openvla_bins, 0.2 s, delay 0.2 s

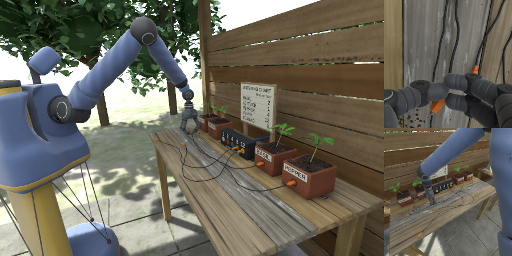R -7 38 1422, 7 95 30, -92 18 -35, 0, tips 0 -11 160, 15 4 159, -15 7 161. Base. Camera 524, -7 -95 -29

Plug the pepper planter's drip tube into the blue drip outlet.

139 128 109 130 154 134 1 128 128 128 128 128 128 128 128 128 128 128 128
